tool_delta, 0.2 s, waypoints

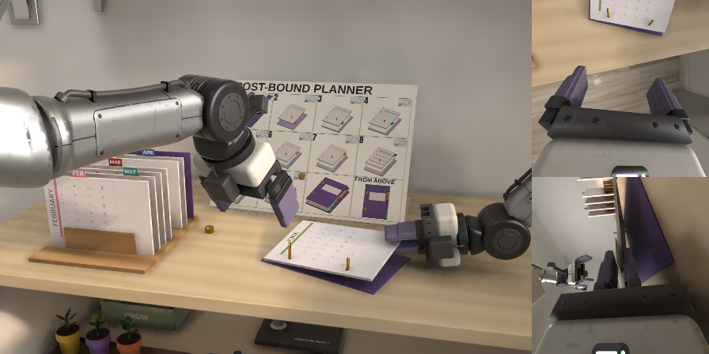R 209 377 862, -97 16 20, 18 98 11, 13. L -17 258 716, 30 85 44, 82 0 -57, 94. Base. Camera 1184, 0 29 96, 100 1 0

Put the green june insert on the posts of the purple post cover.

R499504502490499508517 L500500500 B500500500
